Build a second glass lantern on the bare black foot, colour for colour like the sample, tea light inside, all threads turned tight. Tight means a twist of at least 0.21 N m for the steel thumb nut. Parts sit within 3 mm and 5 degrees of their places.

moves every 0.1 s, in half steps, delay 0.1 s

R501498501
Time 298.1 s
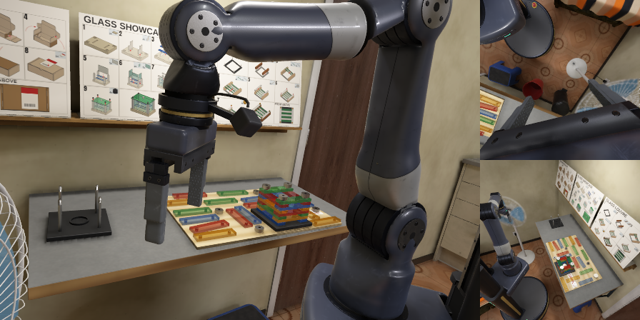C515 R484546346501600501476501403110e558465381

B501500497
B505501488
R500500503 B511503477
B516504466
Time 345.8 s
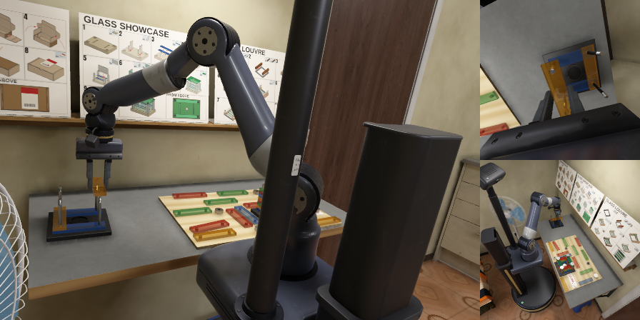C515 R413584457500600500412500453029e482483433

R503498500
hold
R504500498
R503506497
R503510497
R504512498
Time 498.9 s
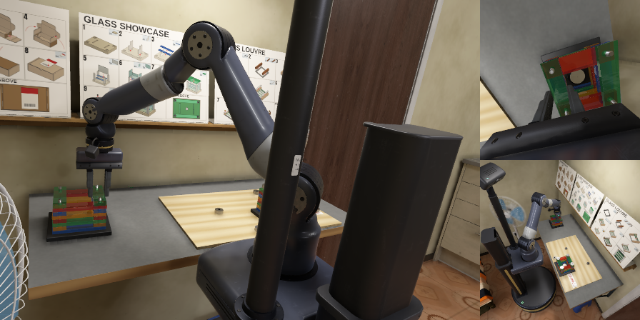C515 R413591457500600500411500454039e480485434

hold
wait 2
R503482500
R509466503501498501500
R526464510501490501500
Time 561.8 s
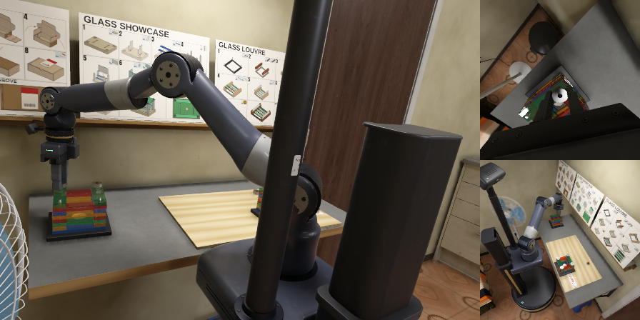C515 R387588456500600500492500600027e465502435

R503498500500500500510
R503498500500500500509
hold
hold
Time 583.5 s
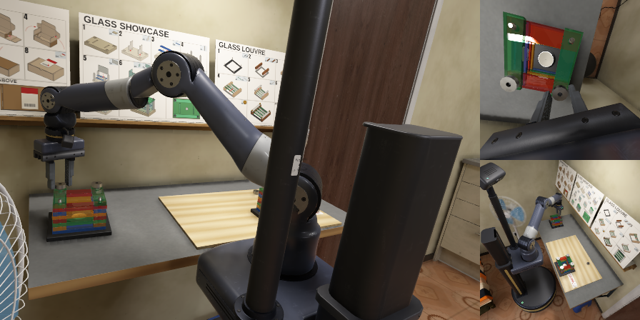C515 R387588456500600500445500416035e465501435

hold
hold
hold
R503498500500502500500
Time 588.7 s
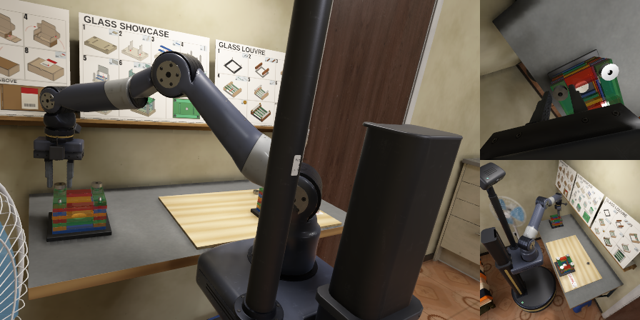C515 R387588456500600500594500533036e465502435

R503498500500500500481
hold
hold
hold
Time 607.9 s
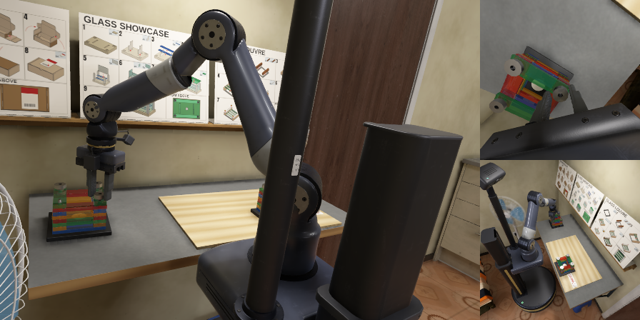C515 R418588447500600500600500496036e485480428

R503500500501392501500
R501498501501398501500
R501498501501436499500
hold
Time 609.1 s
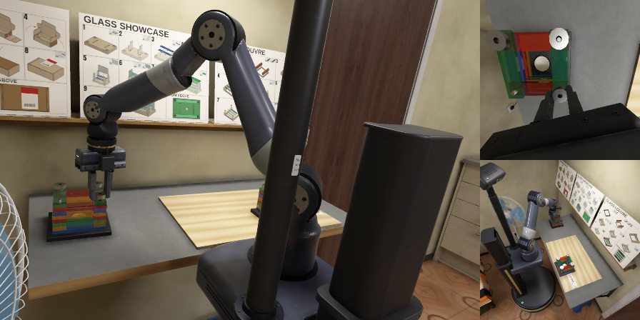C515 R418588447500600500577500564026e485480429

R503500500500606500500
R503500500499610501500
R501500499499610501500
R500500500499608501500
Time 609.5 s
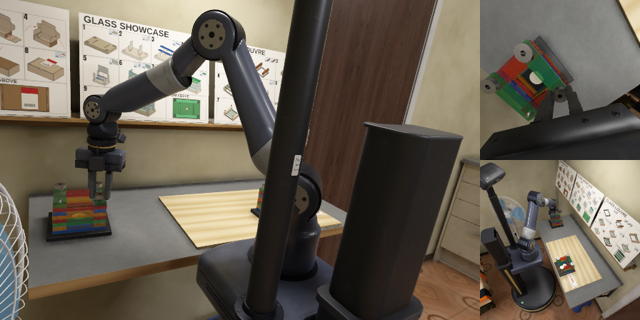C515 R418588447500600501599500490026e485480428

R500500500499608501500
R500500500499610501500
R500500500499608501500
R500500500497610503500
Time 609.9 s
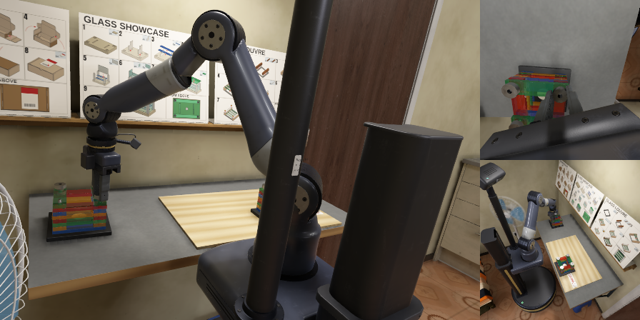C515 R419588447501600501560500420026e485480428

R500500500497610503500
R499500501499610501500
R499500501499608501500
R499500501500610503500
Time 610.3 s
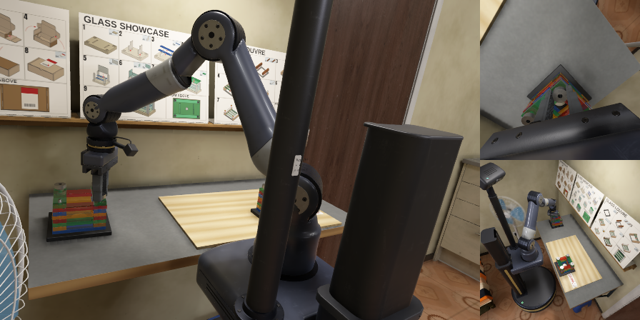C515 R419588446501600500482500402026e485480428

R499500501500610503500
R499500501500610503500
R500500503500608503500
R500500503500608503500
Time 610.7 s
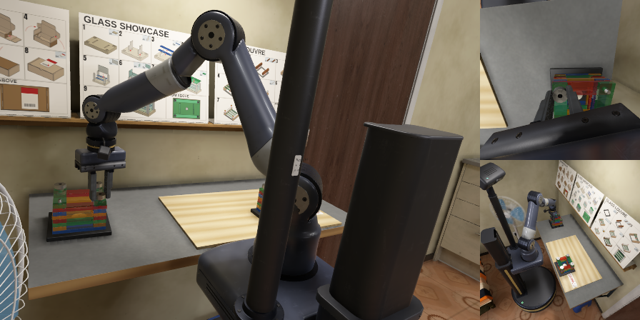C515 R418588446501600500415501447026e485480428

R500500503500610503500
R500500503500610503500
R500500503500610503500
R500500503500610503500
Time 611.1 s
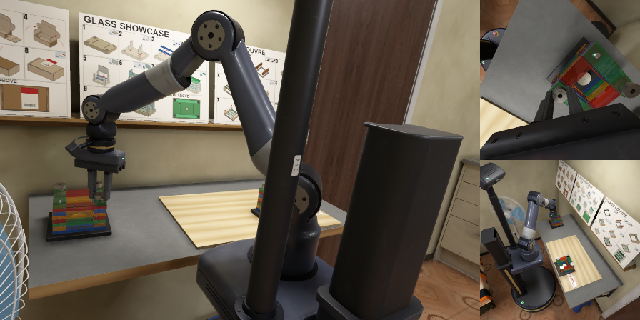C515 R418588446501600500401501517026e485480428

R500500503500608503500
R503500503500608503500
R503500503500610503500
R503500503500602503500
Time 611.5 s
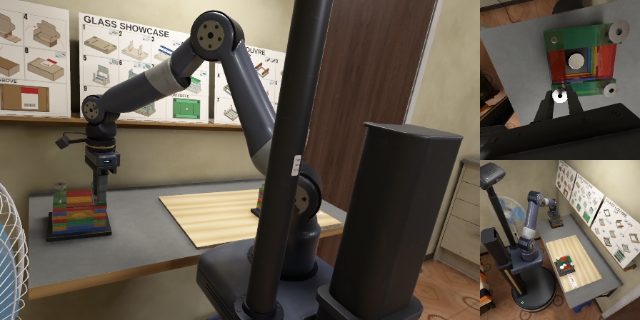C515 R418588446501600500455500589026e485480429

R503500503501564501500
hold
hold
R501500501500500500500
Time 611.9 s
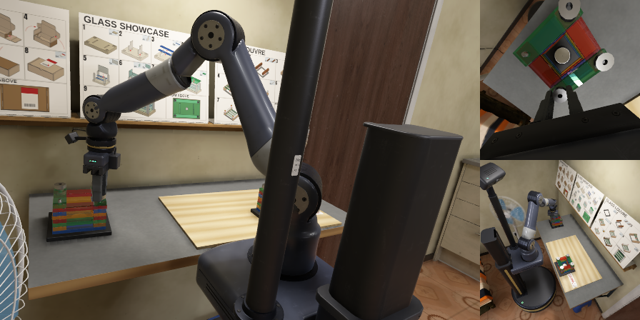C515 R418588446500600500492500600026e485480429

hold
hold
R503500503501500501510
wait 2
R501498499
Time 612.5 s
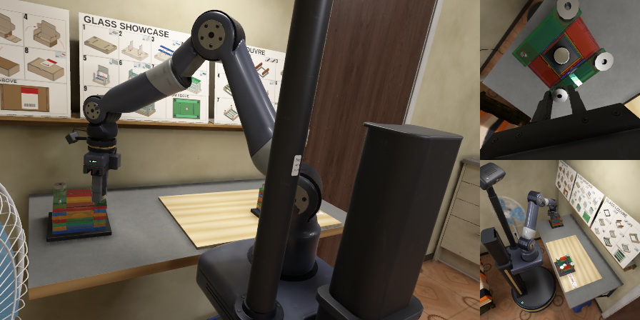C515 R418588447500600500492500600036e485480429

R501498499500492500500
R503498500500454500500
R503498500500412500500
R503498500500394500500
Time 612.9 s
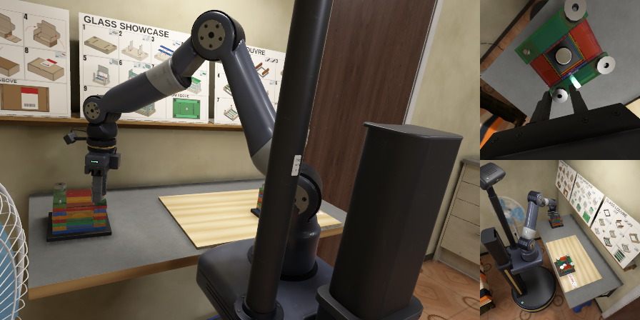C515 R418588447500600500477500597036e485480428

R503498500501392499500
R503498500501390499500
R501498499500390500500
R501498501500392500500
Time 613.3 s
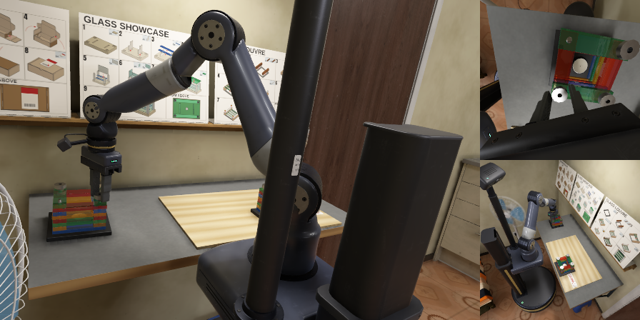C515 R418588447500600500413500550036e485480428

R501498501501392501500
R503498500501390501500
R503498500501392499500
R503500500501392499500
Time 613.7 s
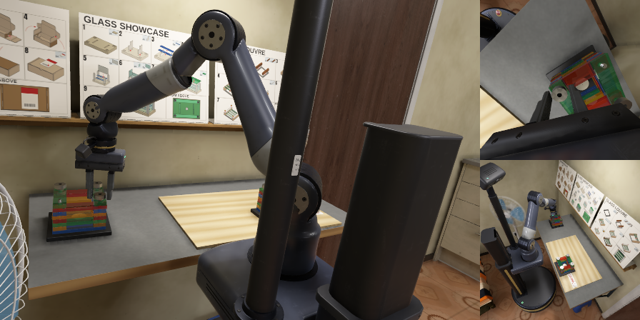C515 R418588447499600500405500469036e485480428

R501500499500390500500
R503498500500392500500
R501498501501394499500
R501498501501392499500
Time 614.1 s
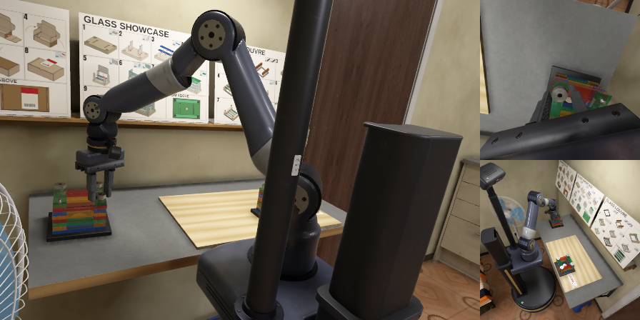C515 R418588447500600500458500409036e485480428

R503498500500390500500
R503498500501392501500
R503498500501394501500
R501498499501392499500
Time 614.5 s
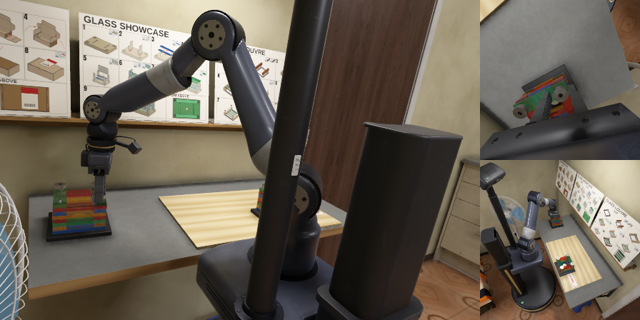C515 R418588447500600500548500412036e485480428

R501500501501390499500
R501500501500390500500
R503498500500392500500
R503498500501392501500
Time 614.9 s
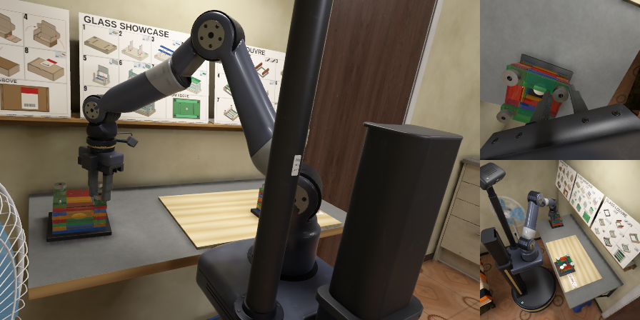C515 R418588447500600500597500476036e485480429

R501498499501390501500
R503498500501392499500
R503498500501400499500
R501498501500436500500
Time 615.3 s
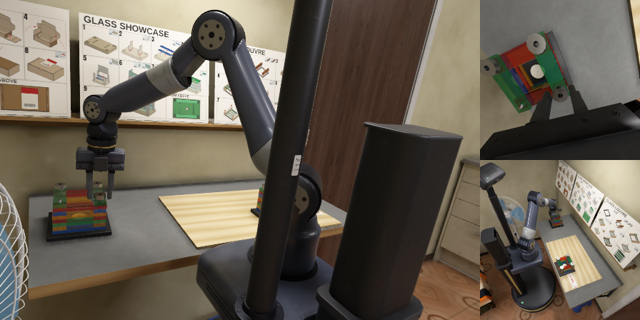C515 R418588447500600500589500546036e485480428

hold
hold
R503500500500500500481
hold
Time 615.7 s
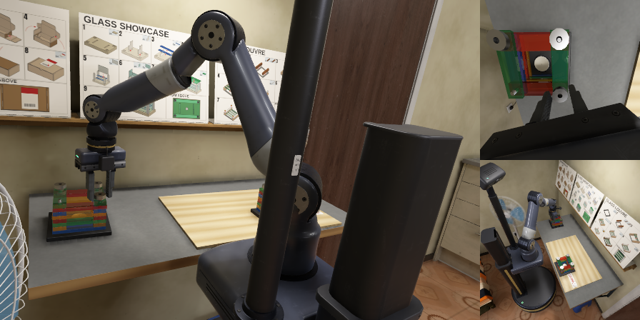C515 R418588447500600500572500569036e485480429

hold
hold
R503498500501508501500
R503498500500546503500
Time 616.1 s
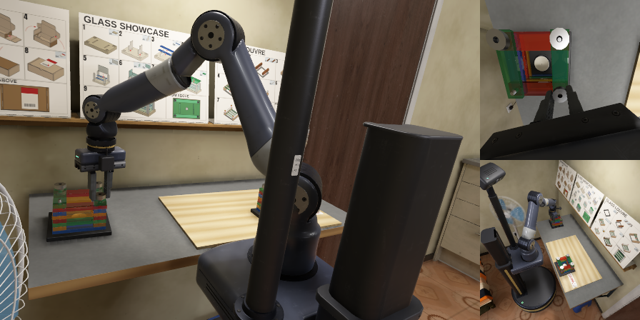C515 R418588447500600500573500569026e485480428

R503498500499588501500
R503498500497606500500
R501498499499610501500
R501498499499610501500
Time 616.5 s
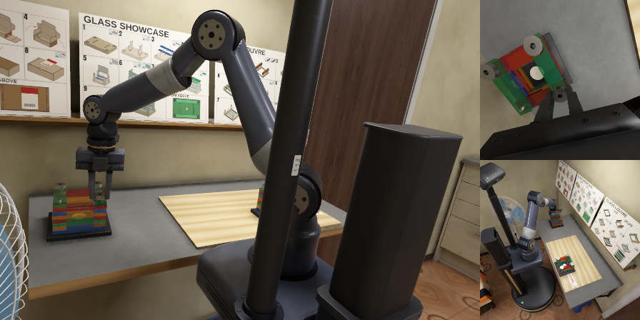C515 R418588447500600500599500511026e485480428

R501498499499608501500
R500498500499608501500
R500498500497610503500
R500498500497610503500
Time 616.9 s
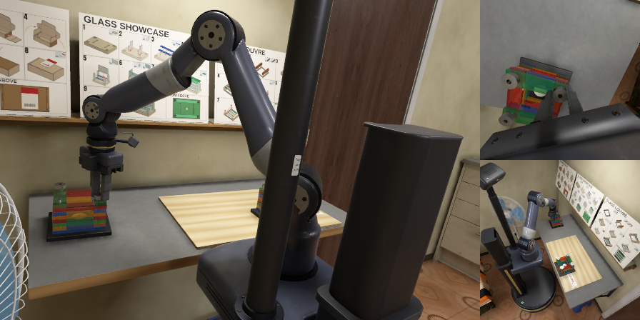C515 R418588447501600501576500434026e485480428

R500498500499610501500
R500498500499608501500
R499498501500608503500
R499498501500608503500
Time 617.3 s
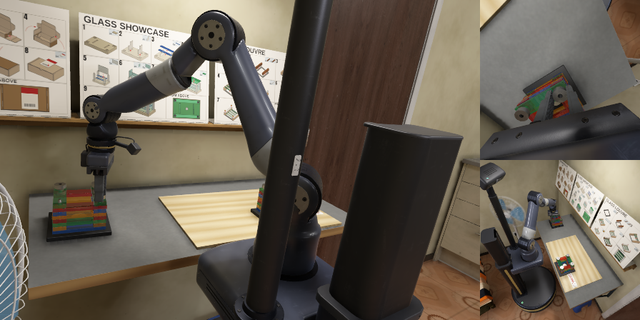C515 R419588446501600500503500400026e485480428

R499498501500612503500
R499498501500610503500
R499498501500608503500
R500498503500608503500
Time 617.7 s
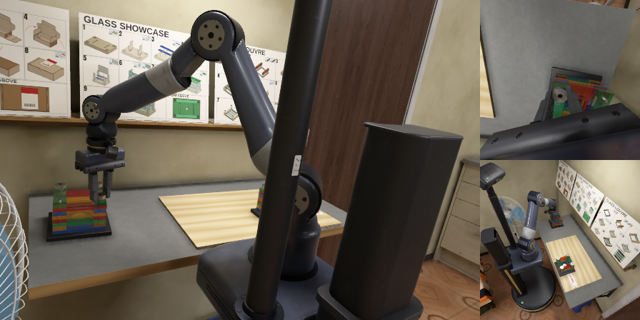C515 R419588446501600500427501431026e485480428

R500498503500608503500
R500498503500610503500
R500498503500610503500
R500498503500608503500
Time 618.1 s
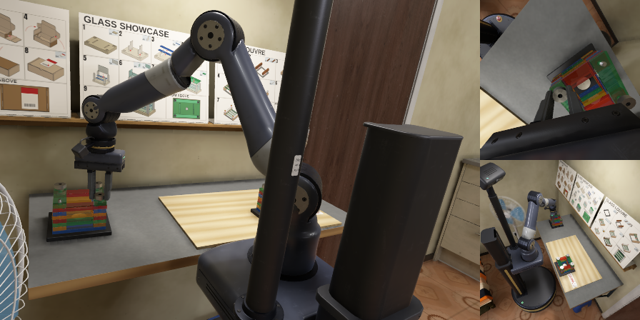C515 R418588446501600500400501497026e485480428

R500498503500610503500
R502498504500610503500
R503498503500610503500
R503498503500608503500
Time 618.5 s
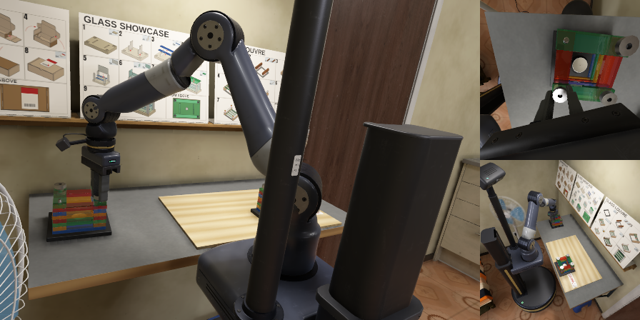C515 R418588446501600500438501578026e485480429

R503498503501600501500
R503498503501564501500
hold
hold
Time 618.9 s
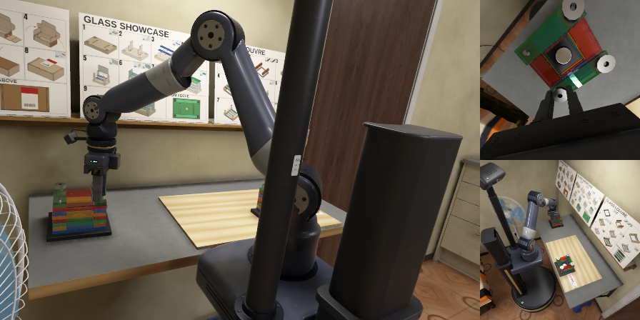C515 R418588446500600500492500600026e485480429

hold
R503498503500500500510
hold
hold
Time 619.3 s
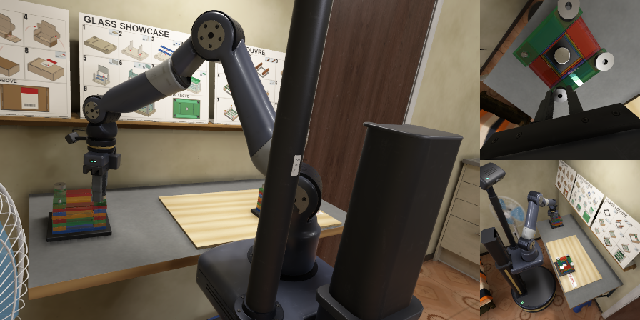C515 R418588447500600500493500600035e485480429

hold
R501498499501474501500
R501498499501430501500
R503498500501400499500
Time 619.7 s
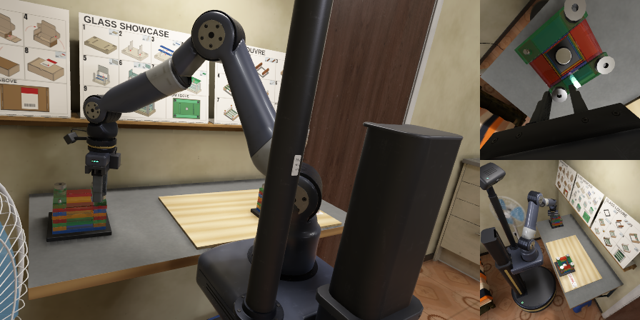C515 R418588447500600500477500597036e485480429

R503500500501394499500
R503500500500390500500
R503498500500390500500
R503498500500392500500
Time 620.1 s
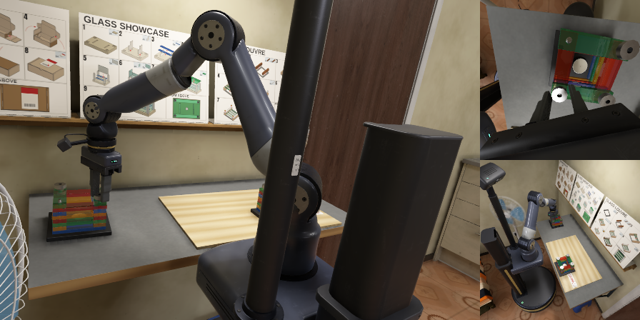C515 R418588447500600500413500550036e485480429

R501498499500392500500
R501498501501392501500
R501498501501390501500
R503498500501392499500
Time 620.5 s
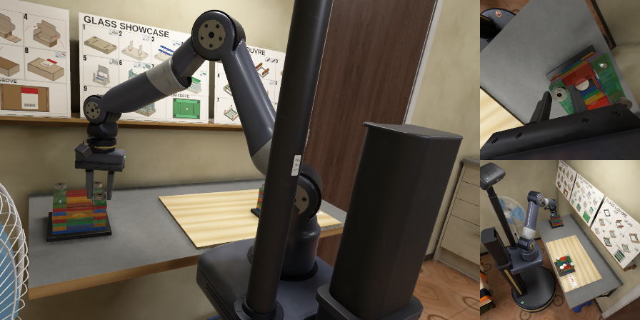C515 R418588447499600500408499461036e485480429

R503498500501390499500
R503498500501390499500
R503498500500392500500
R501500499500392500500
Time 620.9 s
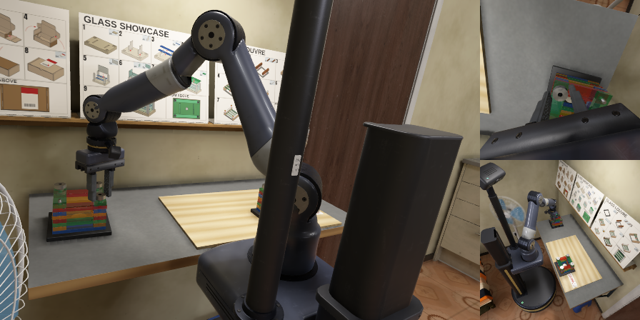C515 R418588447500600500467500406036e485480429

R501500501501390501500
R501498501501392501500
R503498500501392499500
R503498500501392499500
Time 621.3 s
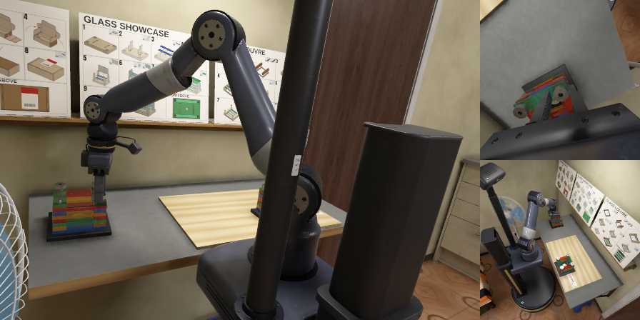C515 R418588447500600500547500412036e485480429

R503498500500390500500
R503498500501392501500
R503498500501392501500
R501498499501390499500
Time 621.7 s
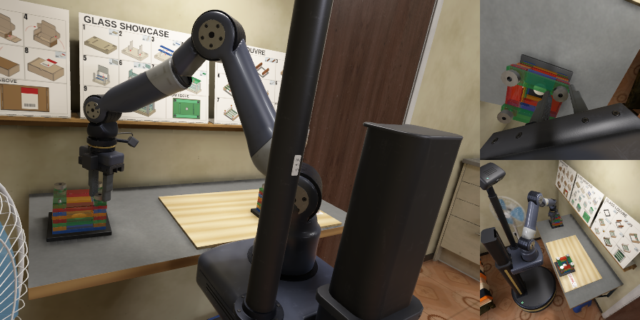C515 R418588447500600500594500465036e485480429

R501498501501390499500
R501500501501392501500
R503498500501392501500
R503498500500418500500
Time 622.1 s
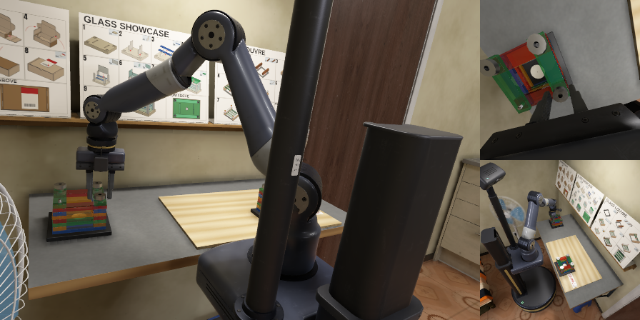C515 R418588447500600500583500555036e485480428

R503498500500460500500
R503498500500490500500
R501498499
R500500500500500500481
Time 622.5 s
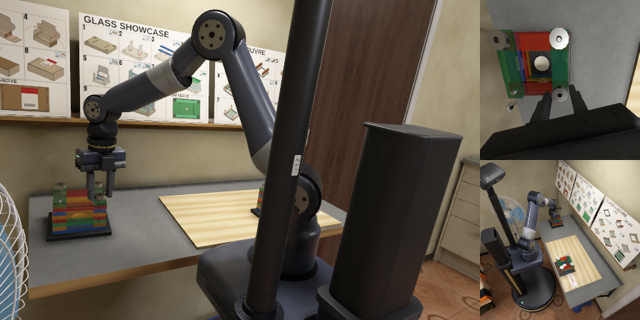C515 R418588447500600500572500569036e485480428

hold
hold
R503498500
R503498500500526500500
